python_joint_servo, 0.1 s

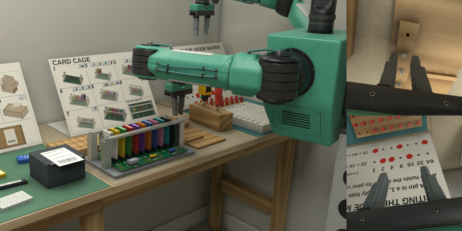R joints 123 41 -112 68 -68 100 -143, 683 -363 347, 0 0 -100, 21 98 0, 50. L joints 90 6 -98 80 -89 82 -118, 597 -74 60, 1 0 -100, 21 98 0, 21. Torso joints 566. Base. Camera -333 1298 549, 54 -79 -29, -82 -58 3
right.servo_j([2.138, 0.709, -1.947, 1.190, -1.187, 1.740, -2.497])
right.gripper.move(0.050)
left.servo_j([1.565, 0.109, -1.707, 1.398, -1.562, 1.430, -2.063])
left.gripper.move(0.021)
torso.move(0.566)
base.move(0.000, 0.000, 0.000)

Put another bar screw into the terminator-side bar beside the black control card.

left.servo_j([1.561, 0.107, -1.709, 1.393, -1.563, 1.428, -2.070])
